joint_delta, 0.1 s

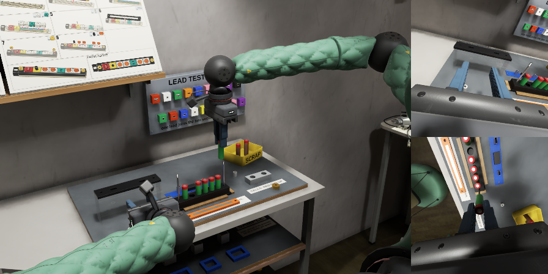R joints 116 36 -104 104 -69 86 -15, 738 -90 189, 0 0 -100, 98 -18 -1, 16. L joints 104 63 -115 139 -1 -64 -81, 709 210 122, 97 -17 -17, -18 -98 0, 41. Torso joints 477. Camera -71 626 656, 72 -58 -39, -64 -77 -3

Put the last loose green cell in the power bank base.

R494449507471505492521496 L501500500500501500499500 T499
